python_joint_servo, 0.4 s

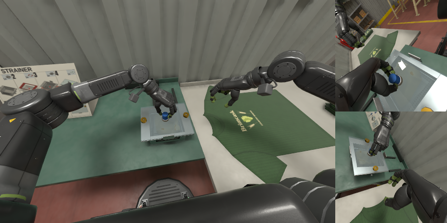R joints 117 85 -108 123 100 -59 -6, 379 -297 203, 0 0 -100, 73 69 0, 41, tips 15 19 124, 24 75 125, 6 75 125, -10 40 66, -22 40 60. L joints 84 19 -86 87 111 -66 -49, 411 -56 126, 0 0 -100, 36 93 0, 27, tips 15 -25 125, 24 -68 126, 6 -67 125, -10 -43 56, -22 -42 51. Torso joints 328. Base. Head -9 49. Camera 77 -14 554, 63 -10 -77, -16 -99 0
right.servo_j([2.050, 1.475, -1.880, 2.143, 1.745, -1.030, -0.105])
right.gripper.move(0.041)
right.move_thumb(0.015, 0.019, 0.124)
right.move_index(0.024, 0.075, 0.125)
right.move_middle(0.006, 0.075, 0.125)
right.move_ring(-0.010, 0.040, 0.066)
right.move_little(-0.022, 0.040, 0.060)
left.servo_j([1.474, 0.329, -1.494, 1.518, 1.933, -1.149, -0.852])
left.gripper.move(0.027)
left.move_thumb(0.015, -0.025, 0.125)
left.move_index(0.024, -0.068, 0.126)
left.move_middle(0.006, -0.067, 0.125)
left.move_ring(-0.010, -0.043, 0.056)
left.move_little(-0.022, -0.042, 0.051)
torso.move(0.328)
base.move(0.000, 0.000, 0.000)
head.move(-0.157, 0.864)

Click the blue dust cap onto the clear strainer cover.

right.move_little(-0.021, 0.040, 0.060)
left.gripper.move(0.043)
left.move_thumb(0.015, -0.018, 0.124)
left.move_index(0.024, -0.076, 0.125)
left.move_middle(0.006, -0.075, 0.125)
left.move_ring(-0.010, -0.041, 0.063)
left.move_little(-0.021, -0.039, 0.056)
